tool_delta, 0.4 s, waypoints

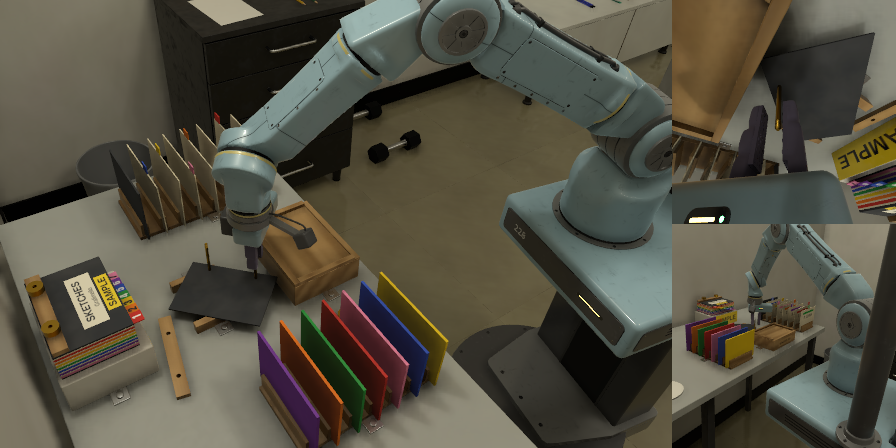R -101 677 653, 0 100 -1, -19 -1 -98, 17. Base. Camera 1507, 3 67 74, 100 -5 0

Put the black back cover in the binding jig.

R500498506501500500500 B500500500
